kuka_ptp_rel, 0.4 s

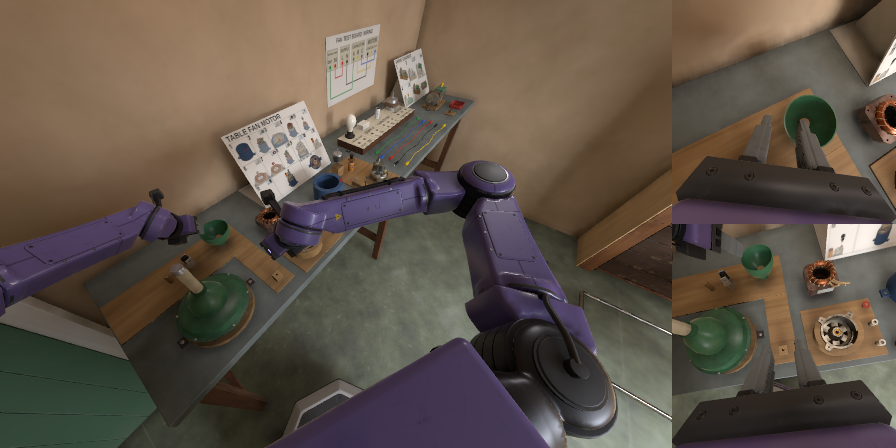R joints 96 40 85 123 39 80 39, 493 -30 967, 52 26 -82, 46 -89 0, 30. L joints 109 29 48 77 79 41 34, 709 192 894, 56 -8 -82, -15 -99 0, 35. Torso joints 718. Base. Camera 122 -32 1432, 60 -27 -75, -41 -91 0

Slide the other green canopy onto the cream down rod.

R: PTP_REL {A1 -0.02, A2 0.00, A3 0.01, A4 -0.07, A5 0.04, A6 -0.04, A7 -0.05}
L: PTP_REL {A1 -1.49, A2 -0.96, A3 0.44, A4 -2.13, A5 0.63, A6 -0.39, A7 -0.83}
